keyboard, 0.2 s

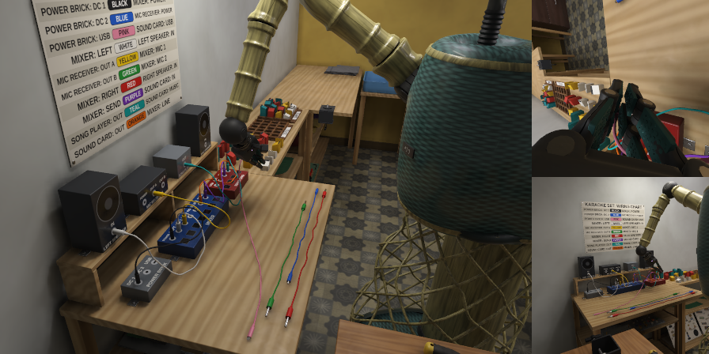R -22 608 1284, 31 74 60, -52 66 -54, 7. Base. Camera 762, 1 46 89, 100 -2 0

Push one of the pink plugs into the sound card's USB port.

> a27 r1 s9 e12 j10 x7
